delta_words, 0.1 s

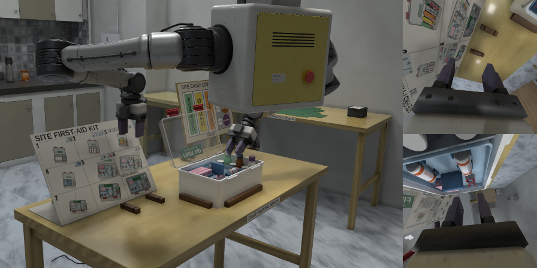R 134 420 1512, -43 71 -56, 79 0 -61, 32. L -233 338 1424, 0 100 0, 90 0 -44, 57. Base. Camera 588, 1 23 97, 100 -3 0

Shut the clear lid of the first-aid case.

R up 23 L up 23 away 1 B500500500
